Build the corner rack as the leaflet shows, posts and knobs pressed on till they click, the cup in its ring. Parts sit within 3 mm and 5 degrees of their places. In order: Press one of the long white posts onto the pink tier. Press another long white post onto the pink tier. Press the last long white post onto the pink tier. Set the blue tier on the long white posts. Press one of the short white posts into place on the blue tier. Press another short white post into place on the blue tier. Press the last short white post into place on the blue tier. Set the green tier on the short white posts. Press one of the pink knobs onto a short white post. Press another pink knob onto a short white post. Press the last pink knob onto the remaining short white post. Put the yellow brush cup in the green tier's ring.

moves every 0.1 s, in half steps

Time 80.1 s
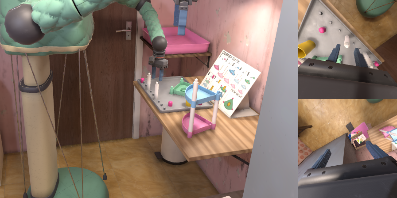C525 R521567518500600500497500600110e406565510 L519697742500600500426500568043e490607860

hold
hold
L498500501
hold
hold
L499498503
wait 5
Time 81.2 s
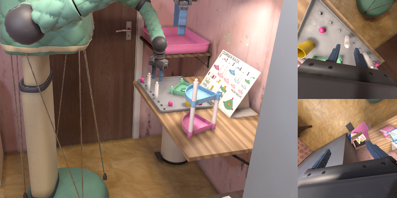C525 R521566518500600500497500600110e406565510 L519697742500600500426500568043e490607860

L498524501500502500500e510508487
L498550501e508522482
L498562501e505528481
L498556501
L499540503
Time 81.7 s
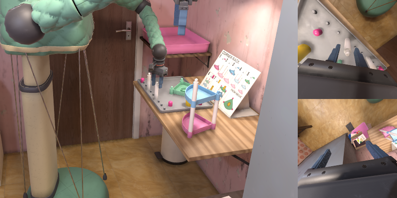C525 R521567518500600500497500600110e406565510 L519709741499600500427499568043e490611857

L497528503
L499510503
L498502501
hold
L498498501499500498460
L499498503499500498460
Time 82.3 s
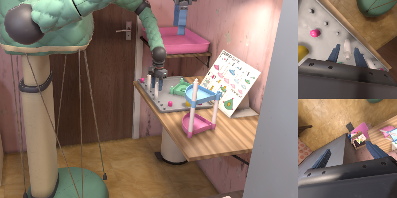C525 R521566518500600500497500600110e406565510 L519712741500600500427500568043e490613856

L497498503500500500460
L497496503500500500471
L498496501
hold
hold
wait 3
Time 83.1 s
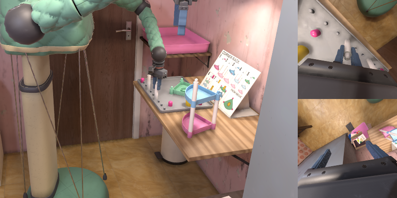C525 R521567518500600500497500600110e406565510 L519712741500600500427500568021e490613856

L498474501
L500446496
L509422479
L515412459
L527406441e557470455
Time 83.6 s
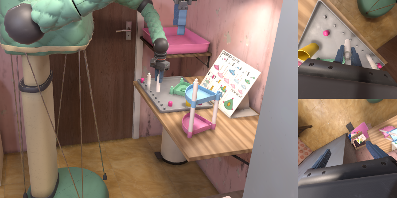C525 R521566518500600500498500600110e406565510 L522696736500600500427500568021e493608855

L533412434e561472444
L543416430e563472437
L546418429
L550424427
L555428423
